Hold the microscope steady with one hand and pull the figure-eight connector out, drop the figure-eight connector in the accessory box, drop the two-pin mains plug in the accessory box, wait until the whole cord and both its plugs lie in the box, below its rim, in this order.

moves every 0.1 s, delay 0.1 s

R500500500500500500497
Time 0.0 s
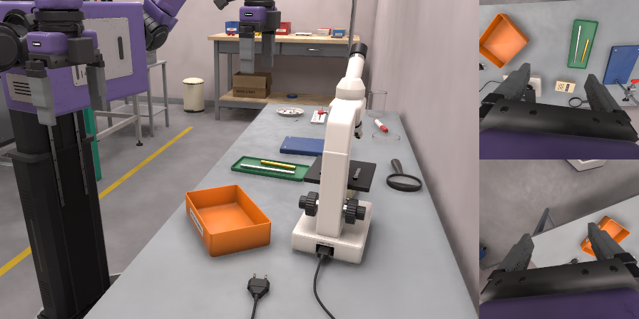C522 R430546411500600501548499588094e348500393 L509538481500600500548500588094e478466558

R504502498501503500500 L499502498498497501500
R510506494503509501491e508498498 L497505494495492504500
R520514488507518502500e517499495 L493511487490484508500
R532521481512528503492e526497494 L490517479485475512496
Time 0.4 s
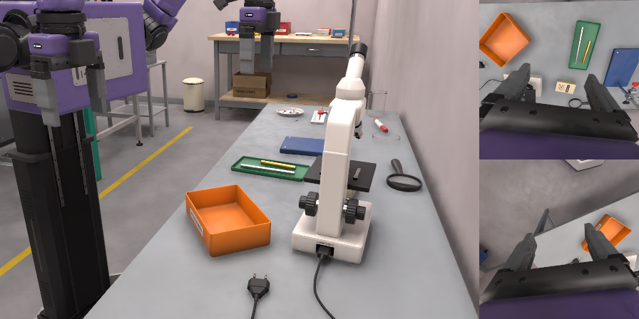C522 R431547410500600502552498585083e349499393 L508538480498600497544503590094e478467558

R541528475515536504500e534492495 L487521472480468515500
R547531472517541504493e539488497 L487523469478464517496
R549532471517543504500e542489498 L486522468476462518500
R551531471517543504492e544494498 L487522468476462519500
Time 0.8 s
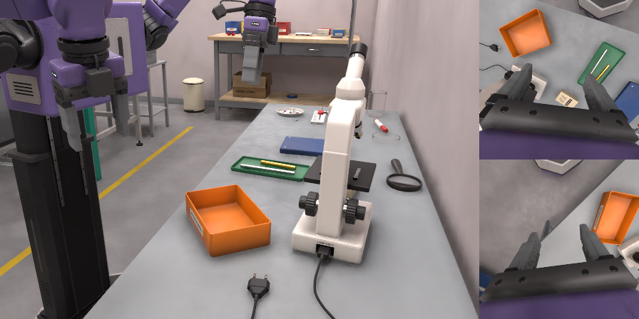C522 R443555403499598519580490559068e359497391 L504545472487596475510526596088e481469560

R551531470517543504500e546500498 L487521468475462519500
R552532469517544504493e547506498 L489521468475461519496
R553532468517544504500e547511499 L489521468475461518500
R553532468517544504492e546517500 L490521469476461518500
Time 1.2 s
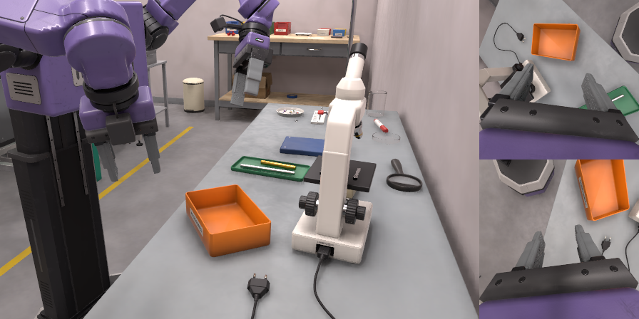C522 R459565393506593536598488515053e373495390 L500552462485583446465547581084e485472564

R553531468517544504500 L491521470476461518500
R553531468517544504497 L492521471476461518497
R548527471515539503500 L493521471476461518500
R539522476512532502500 L493521472476461518500
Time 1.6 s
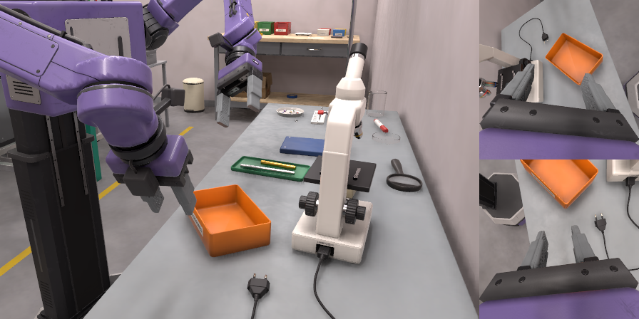C522 R475575383521586547594495467042e389501390 L497558452498564423427552545081e488476564

R526515483508522501500 L493521473476461518500
L493521475475461518497
L494521476475461518500e519550463
L494522477475461518500
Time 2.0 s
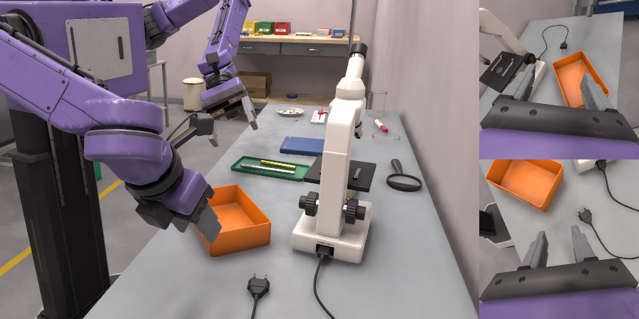C522 R483579377530582548584500446042e397507391 L495564444518547414410542505078e494487557

L494522477476461518500
L493522478476462518497
L493520481478466516500
L493517485482472513500
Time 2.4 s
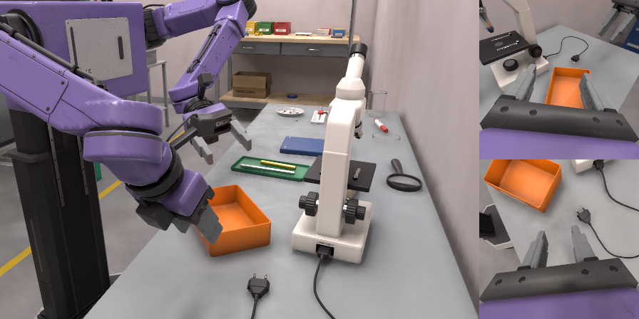C522 R483580377531582548583500445042e397508391 L493571437546532417411519458075e497502542

L495511491488481508500
L496506495493489504500
hold
hold
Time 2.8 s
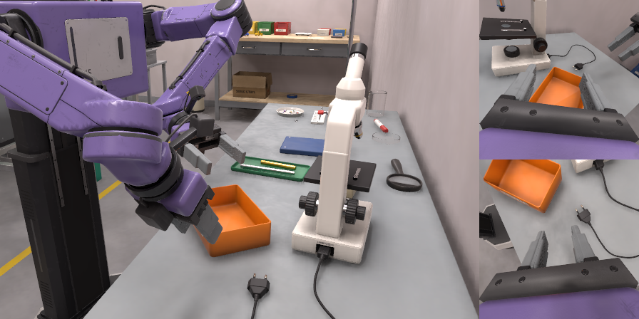C522 R483580377532582548583500445042e397508391 L492576433563526426424501435075e494511531

hold
hold
B502500502
B511500511
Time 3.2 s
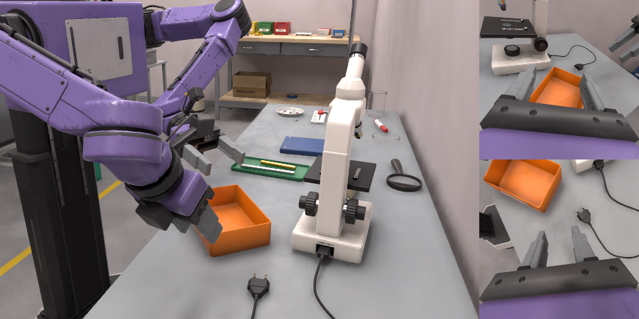C522 R483580377532582548583500445042e397508391 L491576433563526427424500435075e493512530

R501500500 B526501526
R505502500 L504501500 B540501541
B548502549
R506503501 L506502501500500501500 B547502548
